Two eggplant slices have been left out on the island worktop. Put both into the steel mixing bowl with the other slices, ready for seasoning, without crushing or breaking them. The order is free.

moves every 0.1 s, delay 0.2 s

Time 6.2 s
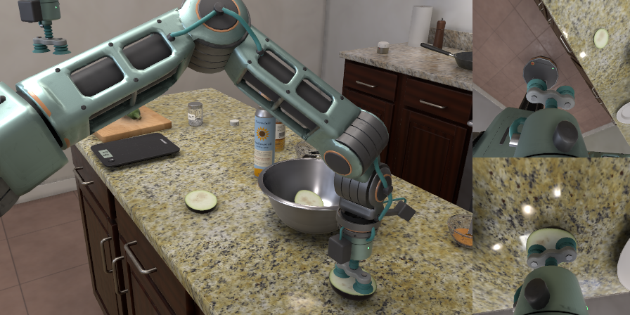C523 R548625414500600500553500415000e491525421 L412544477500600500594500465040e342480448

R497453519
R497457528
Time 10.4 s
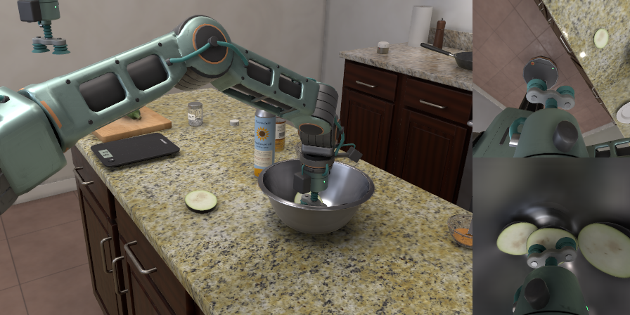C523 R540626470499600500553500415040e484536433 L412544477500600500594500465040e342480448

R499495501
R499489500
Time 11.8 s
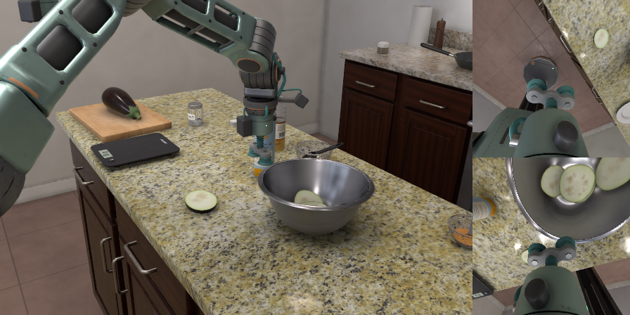C523 R509599481501600501541500409040e457508438 L412544477500600500594500465040e342480448

R457523515500505500500
R463531512500504500500
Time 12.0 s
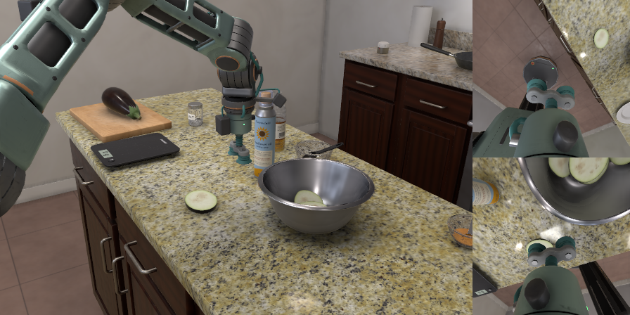C523 R501600484501600501539500408040e450506440 L412544477500600500594500465040e342480448

R472536509500504501500
R482538506500504500500
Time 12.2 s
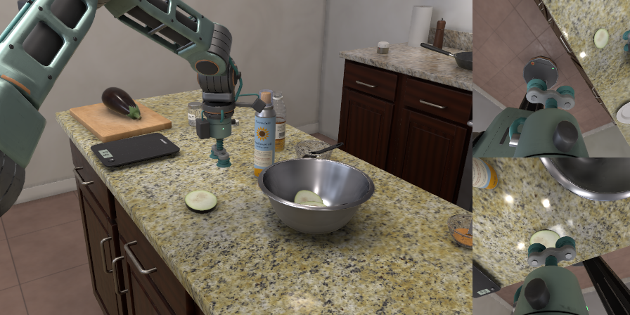C523 R490604487500600501535500406040e444507443 L412544477500600500594500465040e342480448

R491534503500503500500
R496526501500502500500
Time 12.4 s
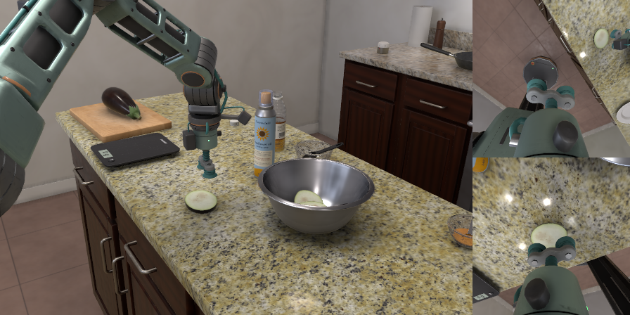C523 R482613490500600500532500405040e441511446 L412544477500600500594500465040e342480448

R498518500
R499511500501501500500
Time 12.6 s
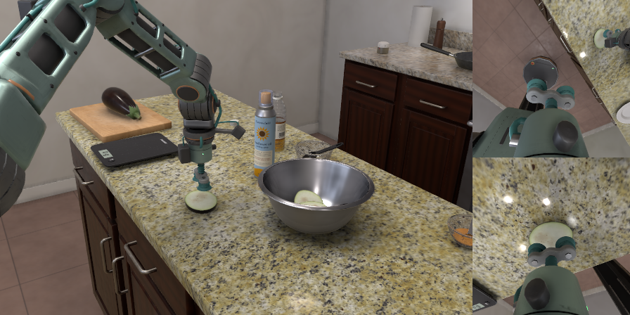C523 R479621491500600500529500404040e441516448 L412544477500600500594500465040e342480448

hold
R500501500500500500500
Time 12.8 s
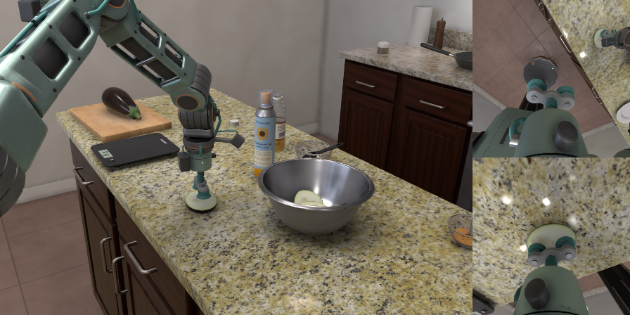C523 R479625491500600500528500404040e442518449 L412544477500600500594500465040e342480448

hold
hold
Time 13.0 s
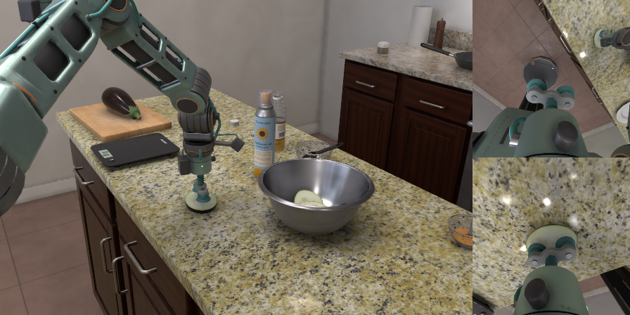C523 R479627491500600500528500404040e442519450 L412544477500600500594500465040e342480448

hold
R500501500e497503502
R500504500
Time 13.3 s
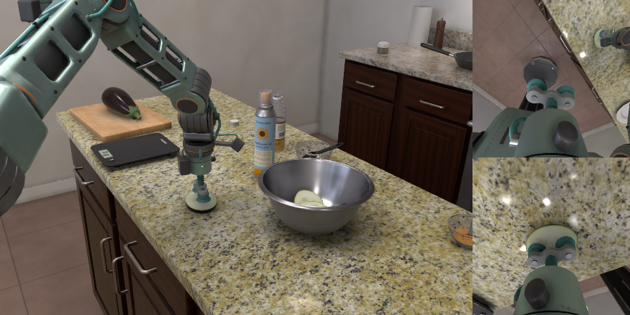C523 R479627491500600500528500404040e442519450 L412544477500600500594500465040e342480448

R499506500
R500506500
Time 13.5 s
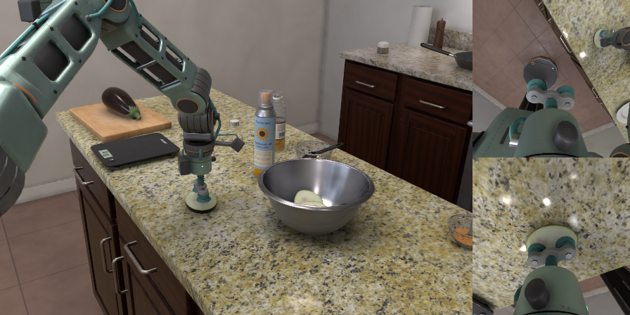C523 R479627491500600500528500404040e442520450 L412544477500600500594500465040e342480448

R500505500
R500505499
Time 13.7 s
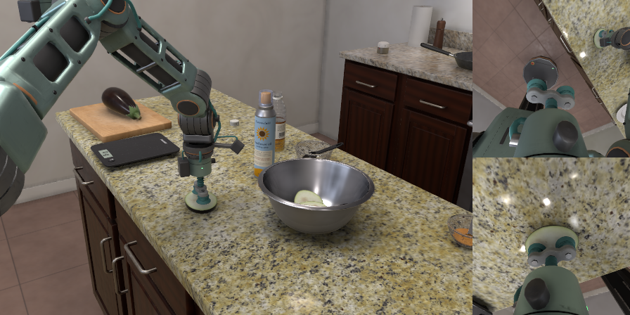C523 R479628491500600500528500404040e442521451 L412544477500600500594500465040e342480448

R500505499
R500505500
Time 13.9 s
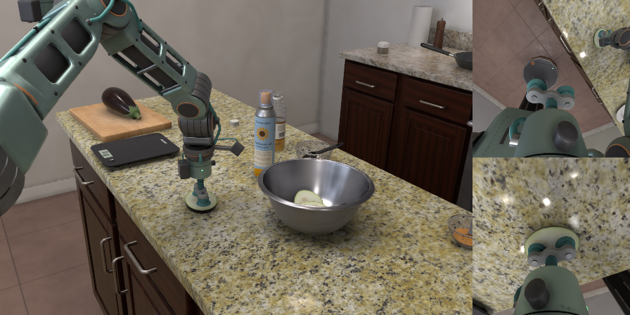C523 R479629491500600500528500404040e442522451 L412544477500600500594500465040e342480448

R500505501
R500506500
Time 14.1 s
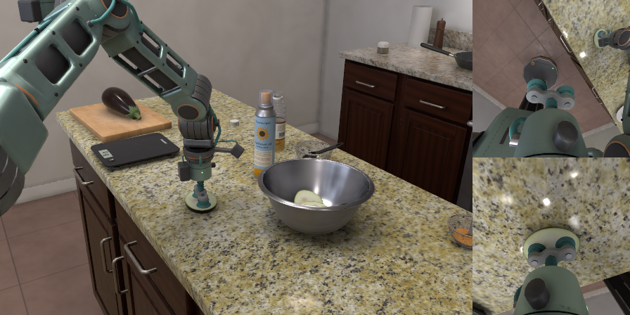C523 R479631491500600500528500404040e442522451 L412544477500600500594500465040e342480448

R500499500
hold
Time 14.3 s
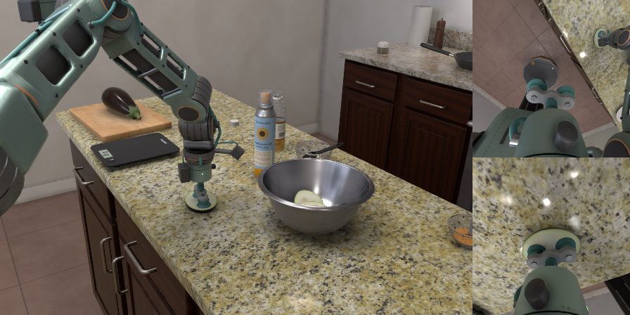C523 R479632491500600500528500404040e442523451 L412544477500600500594500465040e342480448

hold
hold
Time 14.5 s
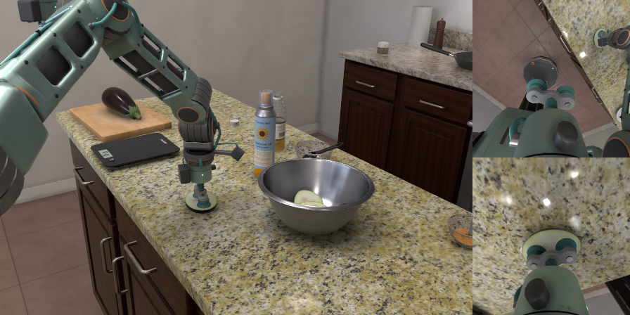C523 R479631491500600500528500404040e442523451 L412544477500600500594500465040e342480448

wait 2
R500501500500500500460
hold
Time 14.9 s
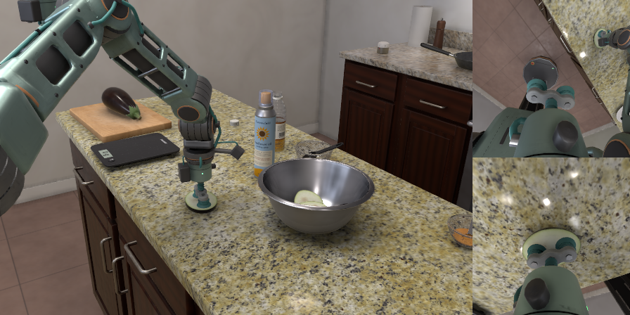C523 R479631491500600500528500404040e442523451 L412544477500600500594500465040e342480448

hold
hold
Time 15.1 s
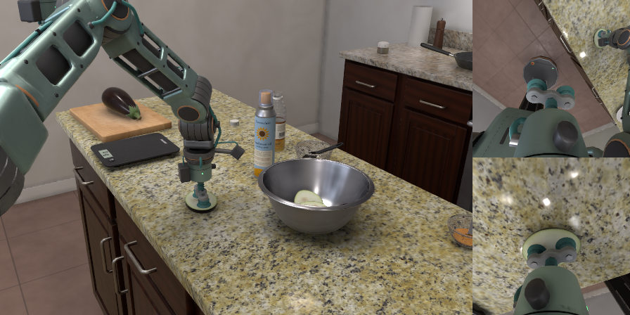C523 R479631491500600500528500404040e442523451 L412544477500600500594500465040e342480448

hold
hold
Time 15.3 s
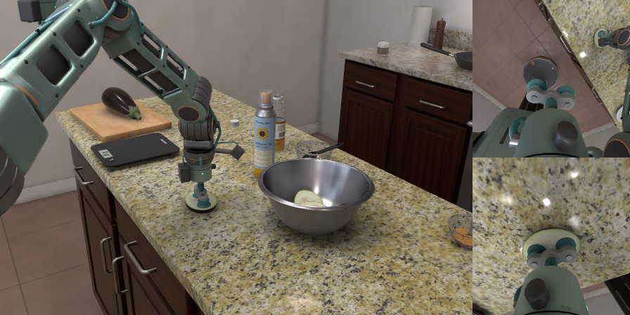C523 R479631491500600500528500404000e442523451 L412544477500600500594500465040e342480448

R500498500
R500494500
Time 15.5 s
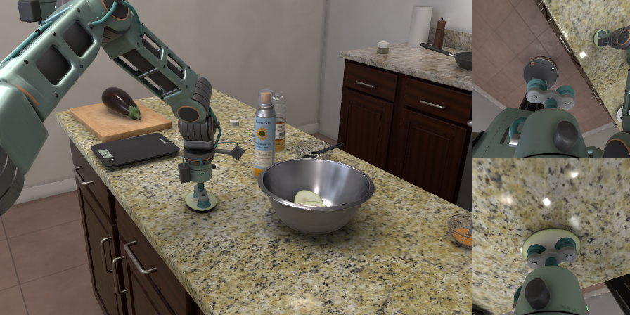C523 R479631491500600500528500404000e442523451 L412544477500600500594500465040e342480448

R501487500
R502476499
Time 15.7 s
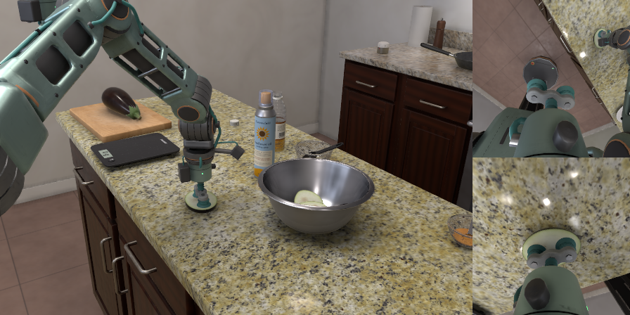C523 R479631491500600500528500404000e442523451 L412544477500600500594500465040e342480448

R504466498
R510458497
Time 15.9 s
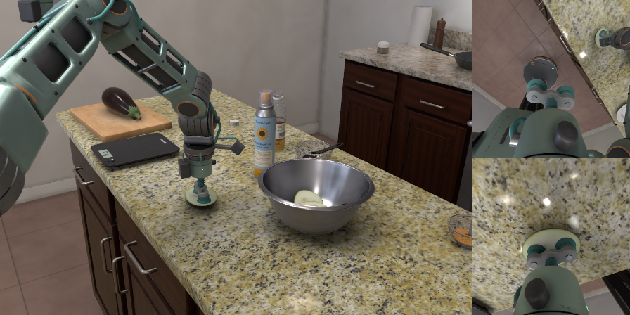C523 R479627491500600500528500404000e442521451 L412544477500600500594500465040e342480448

R517454494
R526457491
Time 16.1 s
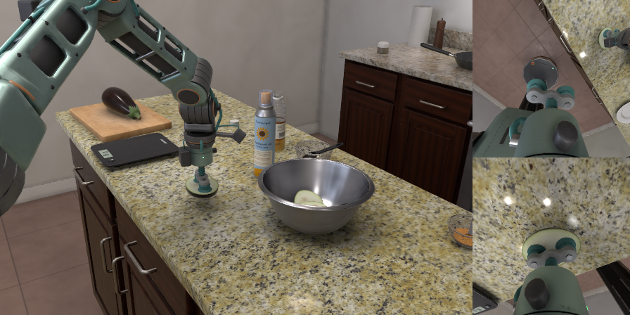C523 R480619491500600500528500404000e441516448 L412544477500600500594500465040e342480448

R535464489
R543473486
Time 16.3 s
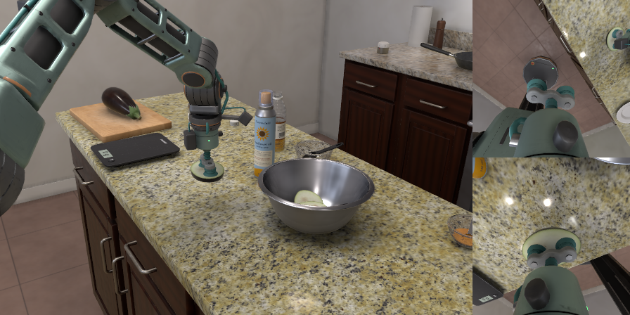C523 R484609489500600500528500404000e442510445 L411544477500600500594500465040e342480448

R547482484
R549490484e531505491
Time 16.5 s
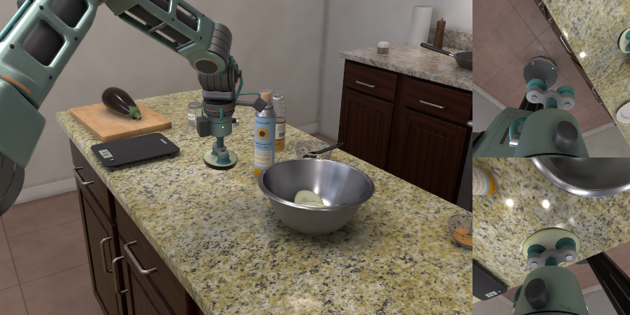C523 R493601486500600500528500404000e446506441 L411544477500600500594500465040e342480448

R551497484e533511493
R551503483e535515492
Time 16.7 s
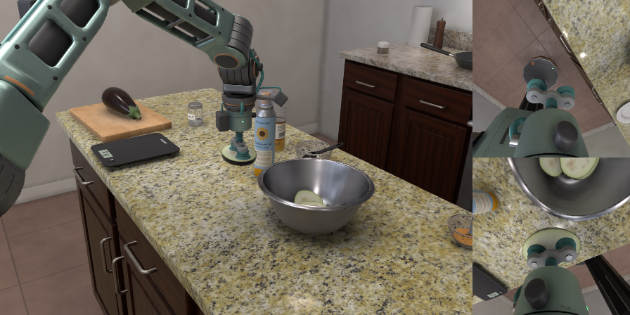C523 R504598483500600500528500404000e453505438 L412544477500600500594500465040e342480448

R550508483500500500500
R547516484
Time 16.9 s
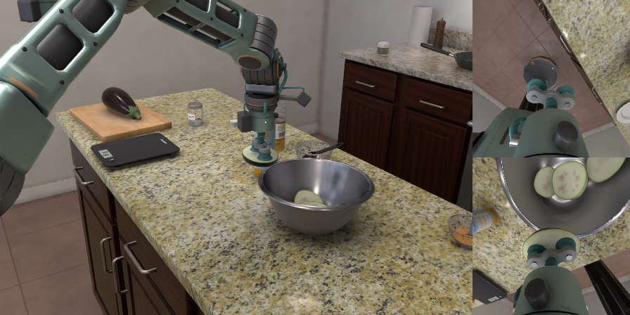C523 R515598479500600500528500404000e460507436 L412544477500600500594500465040e342480448

R544523485
R535529488
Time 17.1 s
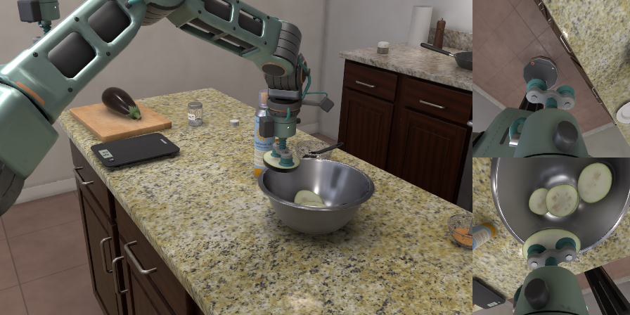C523 R523599476499600500528500404000e468511434 L412544477500600500594500465040e342480448

R524533492
R514531496
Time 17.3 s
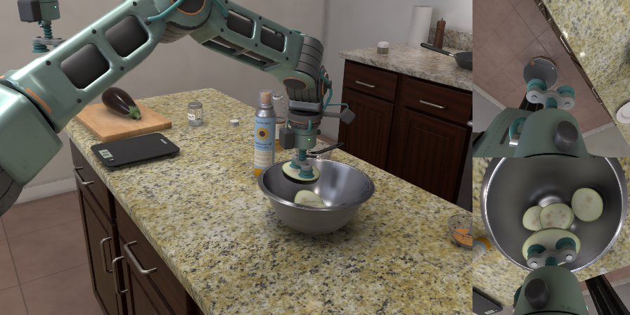C523 R535606472499600500528500404000e476517432 L412544477500600500594500465040e342480448

R506525498
R502517499
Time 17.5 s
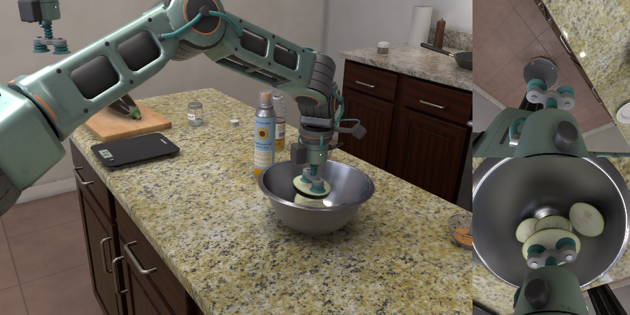C523 R539613471499600500528500404000e481524431 L412544477500600500594500465040e342480448

R500510500
R500505500
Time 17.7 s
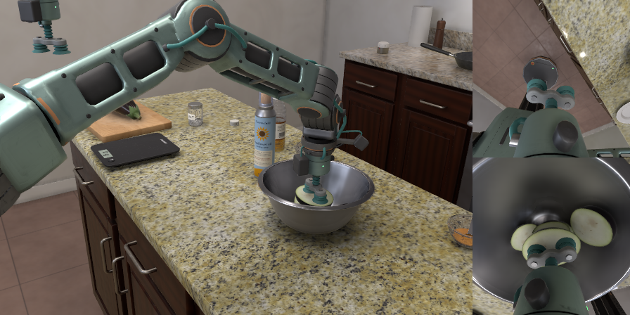C523 R540618470500600500528500404000e483528431 L412544477500600500594500465040e342480448

hold
hold
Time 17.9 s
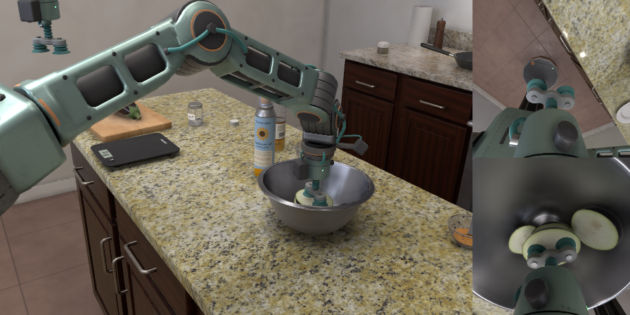C523 R540620470500600500528500404000e484530432 L412544477500600500594500465040e342480448

hold
R500501500
R500503500
R500505500
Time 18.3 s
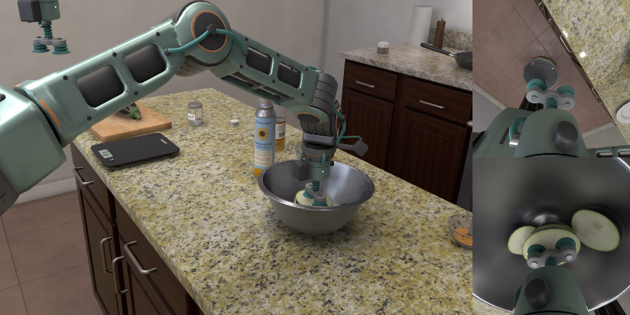C523 R540620470500600500528500404000e484530432 L412544477500600500594500465040e342480448

R500505500
R500505500
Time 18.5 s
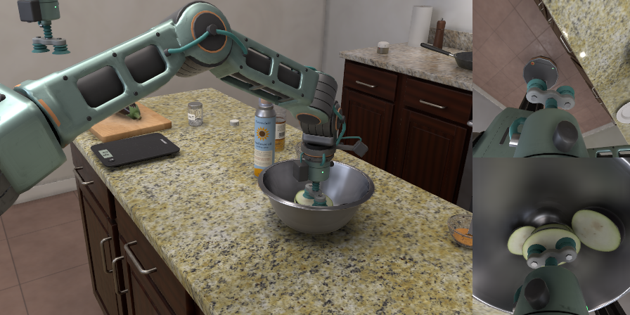C523 R540621470500600500528500404000e484531432 L412544477500600500594500465040e342480448

R500505500
R500504500
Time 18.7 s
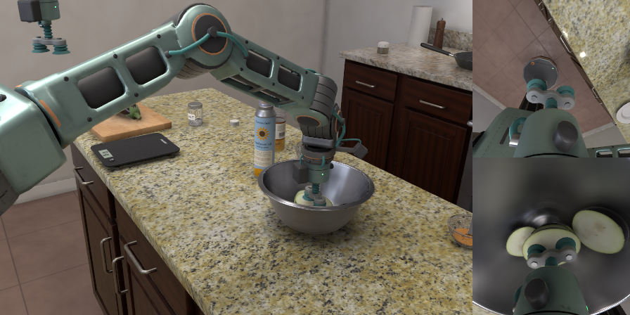C523 R540622470500600500528500404000e484531432 L412544477500600500594500465040e342480448

R500504500
R500505500
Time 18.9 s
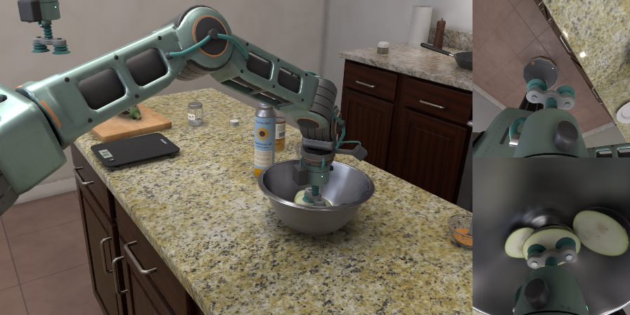C523 R540623470500600500528500404000e484532432 L412544477500600500594500465040e342480448

R500499500
hold
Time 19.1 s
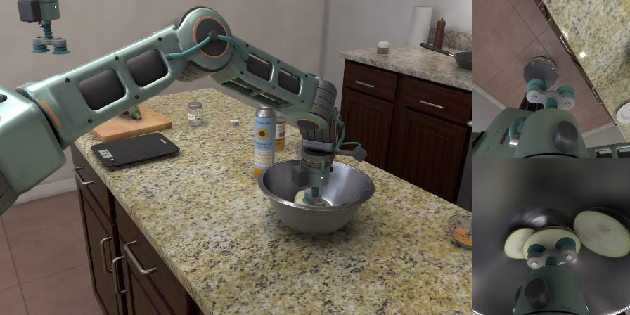C523 R540624471500600501528501404000e484533432 L412544477500600500594500465040e342480448

hold
hold
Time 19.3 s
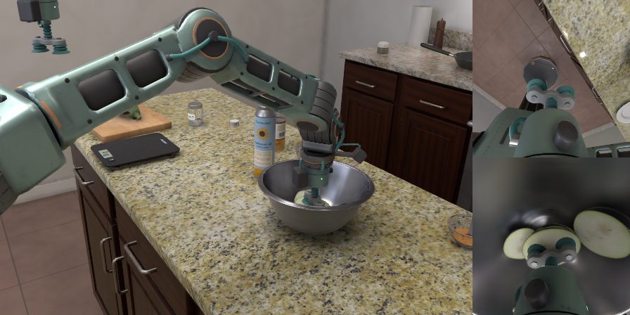C523 R540624470500600501528501404000e484532432 L411544477500600500594500465040e342480448

hold
hold
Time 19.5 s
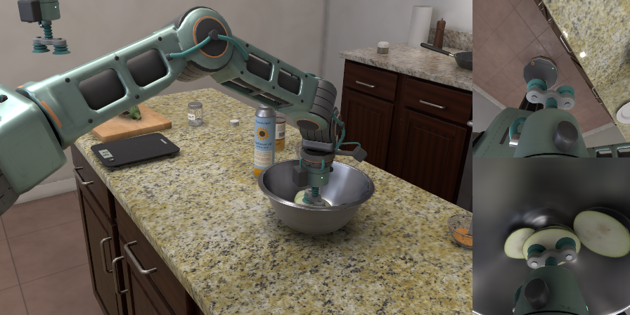C523 R540623471500600500528500404000e484532432 L412544477500600500594500465040e342480448

R501500500500500500530
hold
hold
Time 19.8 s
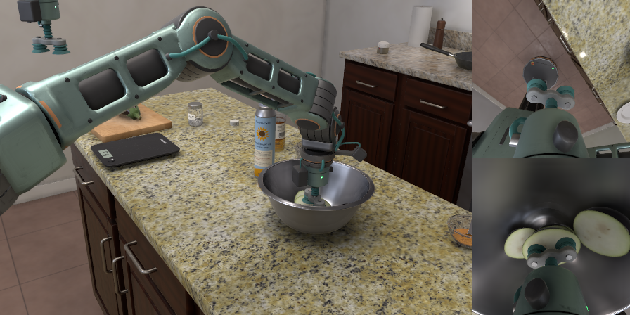C523 R540623471500600500528500404000e484532432 L412544477500600500594500465040e342480448

hold
R499499499
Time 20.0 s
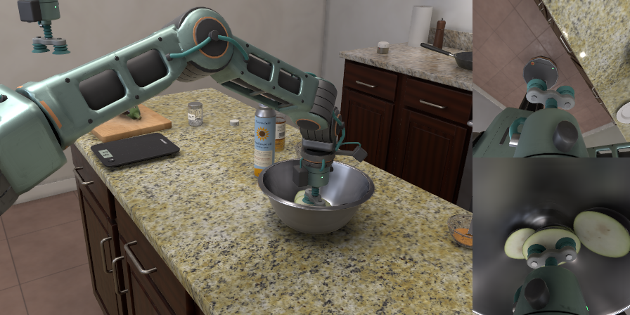C523 R540623471500600500528500404040e484532432 L412544477500600500594500465040e342480448

R499494499
R499485499
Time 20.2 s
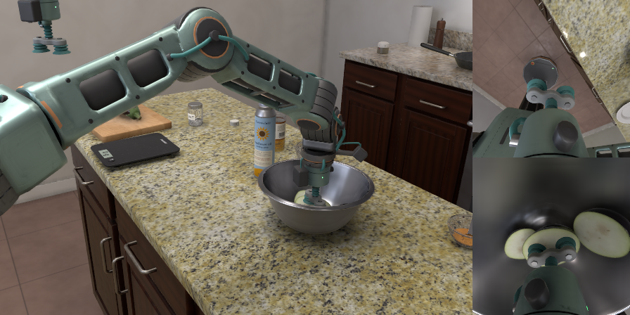C523 R540623471500600500528500404040e484532432 L412544477500600500594500465040e342480448

R498473499
R496463497
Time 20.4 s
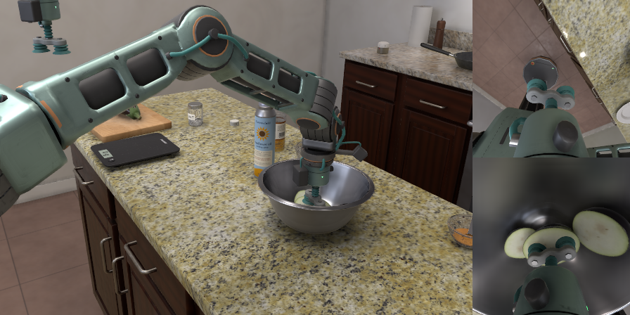C523 R540622470500600500528500404040e484531432 L412544477500600500594500465040e342480448

R492454494
R487450489
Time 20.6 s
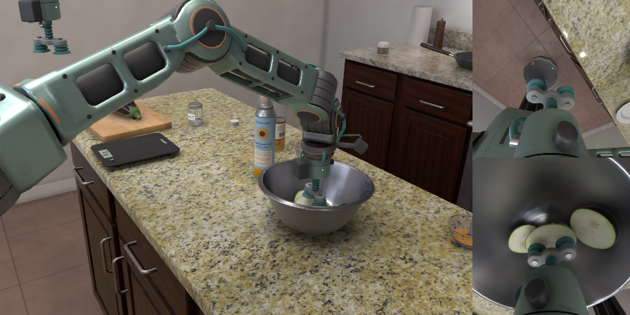C523 R540617470500600500528501404040e483527431 L412544477500600500594500465040e342480448

R481451484
R475456479
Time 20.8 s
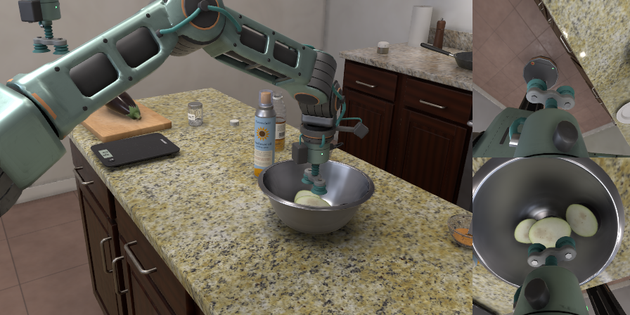C523 R539610469500600501528501404040e480520430 L412544477500600500594500465040e342480448

R472465476
R473472476e468470495
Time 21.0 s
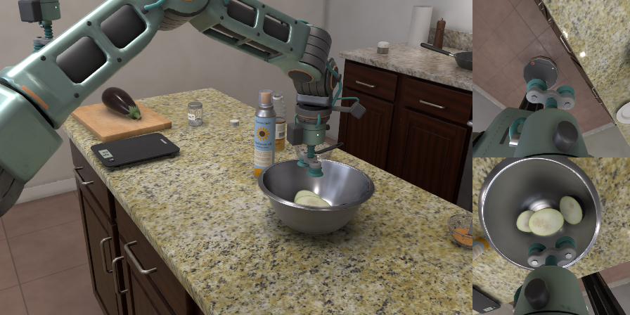C523 R535597465500600501528501404040e475510428 L412544477500600500594500465040e342480448

R477479480e473478497
R482485485e479483496
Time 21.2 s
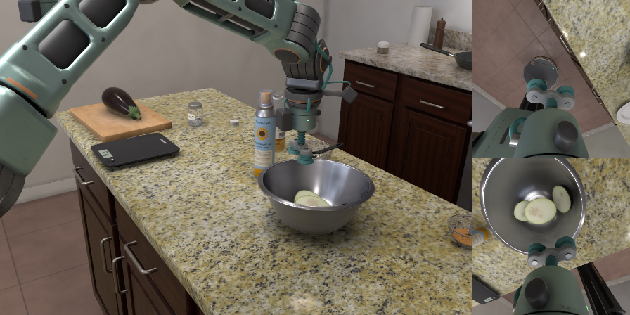C523 R528588460500600501528501404040e468501426 L412544477500600500594500465040e342480448

R488491490e487489497
R493496494e493494498
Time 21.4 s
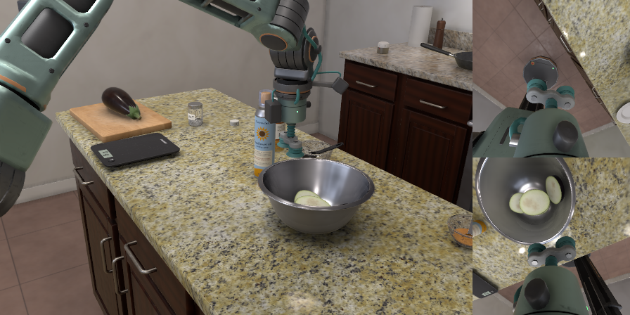C523 R523583455500600501528501404040e461495425 L412544477500600500594500465040e342480448

R497498498499500500500
hold
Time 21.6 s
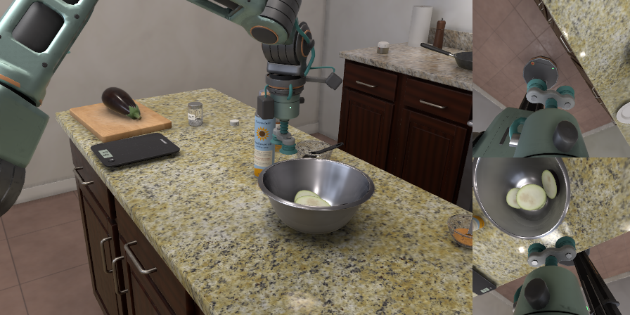C523 R520581453500600501528501404040e458493424 L412544477500600500594500465040e342480448

hold
hold
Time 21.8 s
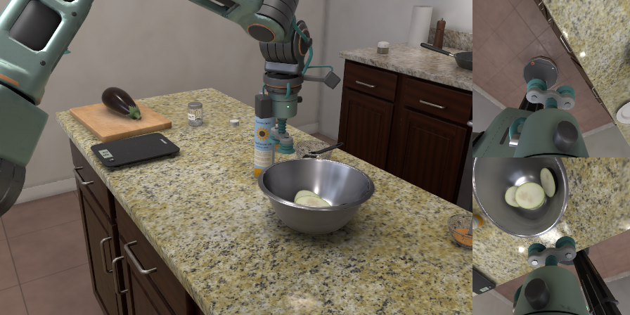C523 R520581452500600501528500404040e457492424 L412544477500600500594500465040e342480448

hold
hold
